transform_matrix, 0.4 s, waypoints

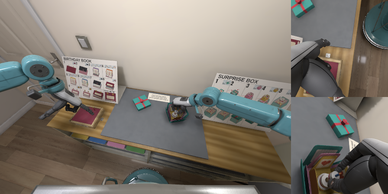R 489 -192 71, -2 -2 -100, 61 79 -3, 6, tips 16 32 124, 15 61 126, 7 45 63. L 377 350 203, -47 44 -76, -40 66 63, 96, tips 17 31 114, 27 -143 97, 5 -40 64. Base. Head 0 50. Camera 170 0 594, 64 0 -77, 0 -100 0
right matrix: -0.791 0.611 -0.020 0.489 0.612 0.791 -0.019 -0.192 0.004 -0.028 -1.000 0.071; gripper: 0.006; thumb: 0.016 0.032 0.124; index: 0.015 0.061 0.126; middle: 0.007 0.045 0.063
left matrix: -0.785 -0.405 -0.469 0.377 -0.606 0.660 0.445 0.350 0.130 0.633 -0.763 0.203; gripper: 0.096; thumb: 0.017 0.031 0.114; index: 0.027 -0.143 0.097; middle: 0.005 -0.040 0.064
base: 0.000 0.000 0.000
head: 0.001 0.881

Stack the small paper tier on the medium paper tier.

right matrix: -0.791 0.612 -0.018 0.489 0.612 0.791 -0.020 -0.192 0.002 -0.027 -1.000 0.051; gripper: 0.000; thumb: 0.017 0.039 0.122; index: 0.016 0.053 0.123
left matrix: -0.783 -0.407 -0.470 0.377 -0.608 0.657 0.445 0.350 0.128 0.634 -0.762 0.203; thumb: 0.018 0.032 0.114
